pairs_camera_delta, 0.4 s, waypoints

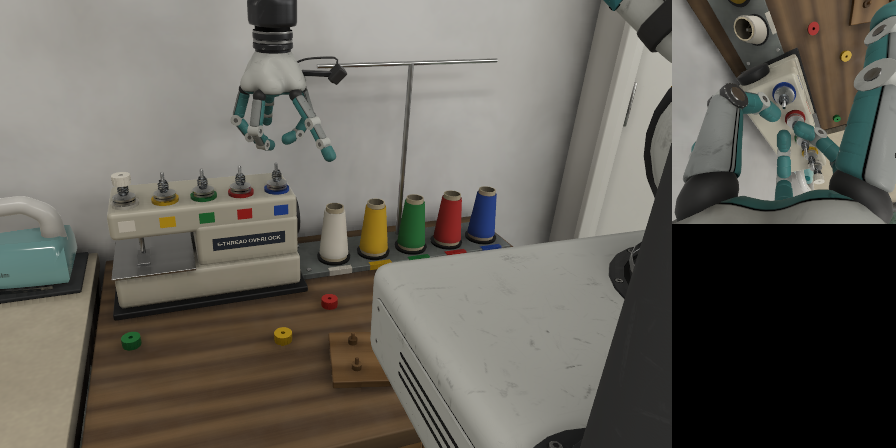R -98 -127 876, -2 90 44, -85 21 -48, 23, tips 0 -19 132, 110 -36 132, 12 16 133, -11 15 132, -109 -36 132. Base. Camera 524, 2 -90 -44

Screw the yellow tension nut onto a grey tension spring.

position x=+1 y=-4 z=-1 rotation rx=-0.1 ry=+0.0 rz=-0.1 grip=+1 thumb thumb_x=+0 thumb_y=+1 thumb_z=+0 index index_x=+3 index_y=-1 index_z=-3 middle middle_x=+0 middle_y=+0 middle_z=+0 ring ring_x=+0 ring_y=+0 ring_z=+0 little little_x=-4 little_y=-1 little_z=-3 | base forward=+0 left=+0 turn_left=+0.0
